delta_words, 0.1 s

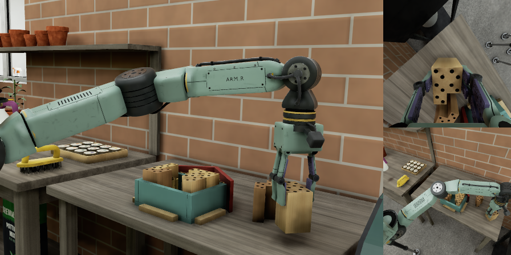R 219 248 814, 0 100 0, -98 0 -19, 55. Base. Camera 360, 0 14 99, 100 -3 0

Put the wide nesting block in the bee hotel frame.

R left 22 up 41 away 16 cw 12 close 9 B500500500
